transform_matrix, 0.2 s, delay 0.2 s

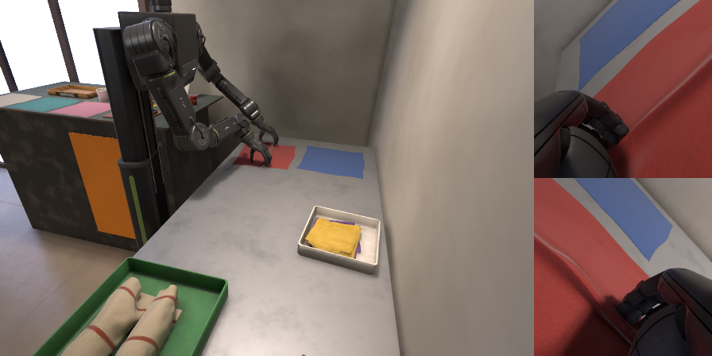R 375 102 813, 3 0 -100, 99 -12 3, 56, tips 12 2 104, 18 70 106, 3 70 105, -10 70 102, -23 72 92. L 401 316 813, 3 0 -100, -99 12 -3, 55, tips 12 -4 105, 18 -72 105, 3 -72 105, -11 -72 103, -23 -73 92. Base. Camera 437 -1103 1383, -2 88 -48, 100 4 3
right matrix: 0.120 0.992 0.029 0.375 0.993 -0.120 -0.001 0.102 0.003 0.029 -1.000 0.813; gripper: 0.056; thumb: 0.012 0.002 0.104; index: 0.018 0.070 0.106; middle: 0.003 0.070 0.105; ring: -0.010 0.070 0.102; little: -0.023 0.072 0.092
left matrix: -0.117 -0.993 0.034 0.401 -0.993 0.117 -0.003 0.316 -0.001 -0.034 -0.999 0.813; gripper: 0.055; thumb: 0.012 -0.004 0.105; index: 0.018 -0.072 0.105; middle: 0.003 -0.072 0.105; ring: -0.011 -0.072 0.103; little: -0.023 -0.073 0.092
base: 0.000 0.000 0.000

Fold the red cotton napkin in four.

right matrix: 0.120 0.992 0.039 0.376 0.993 -0.120 -0.005 0.102 0.000 0.040 -0.999 0.808; gripper: 0.020; thumb: 0.014 0.030 0.101; index: 0.018 0.056 0.103; middle: 0.003 0.062 0.103; ring: -0.010 0.064 0.102; little: -0.023 0.065 0.092
left matrix: -0.117 -0.992 0.038 0.402 -0.993 0.117 -0.003 0.317 -0.001 -0.038 -0.999 0.811; gripper: 0.013; thumb: 0.014 -0.033 0.101; index: 0.018 -0.054 0.104; middle: 0.004 -0.060 0.104; ring: -0.011 -0.060 0.103; little: -0.023 -0.062 0.092
